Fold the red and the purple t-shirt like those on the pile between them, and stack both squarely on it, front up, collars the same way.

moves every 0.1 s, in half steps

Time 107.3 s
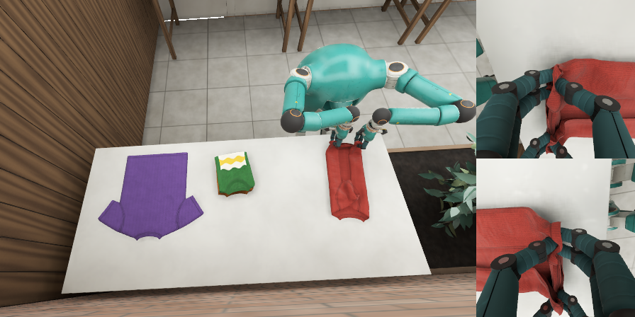C564 R615777400500600497509503600000t500494642i512508645m488507645e547699382 L648777396500600497492497400000t500507643i512492645m488492645e722707394

R497470482 L499470481502500499500
R498470484502500499500t500507498 L500472483502500499500
R498474486503500501500m500494498 L498474486
R498476486503500501500t500507497i500494497 L498476486502500499500e502482504
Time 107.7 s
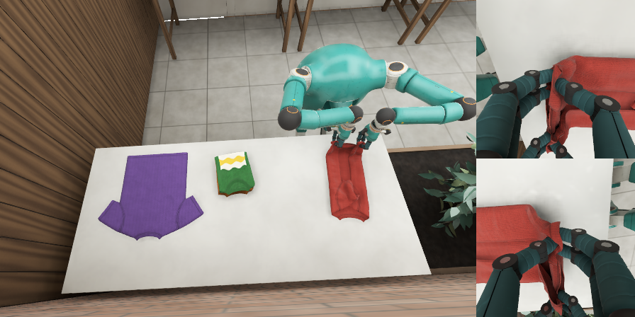C564 R615771397500600499509501600000t500494643i512508645m488508645e544697383 L648771392500600499492499400000t500507643i512492645m488492645e723705395

R499480487i500493497m500492497 L499480487
R498484490t500507497 L500484489
L500492494
R501496497
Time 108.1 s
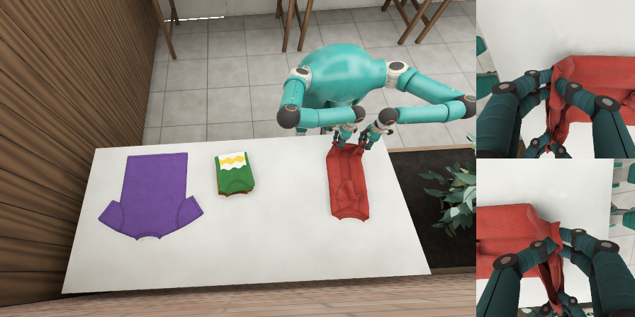C564 R615767394500600499509501600000t500494643i512508645m488507645e543696384 L648767390500600500492500400000t500507643i512492645m488492645e722702395

hold
R500500500
hold
R499498498502500499500 L501496497
R498482484 L500480483
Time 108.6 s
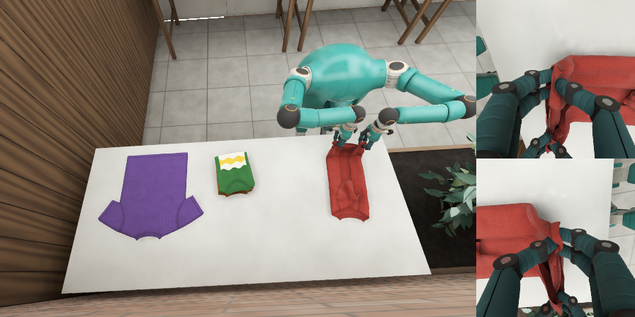C564 R615767394500600500509500600000t500494643i512508645m488507645e543696384 L648767390500600500492500400000t500507643i512492645m488492645e722702395

R494464468 L498464468
R493456462 L496458463
R495458461 L496458463
R495460461e499484509 L498462462
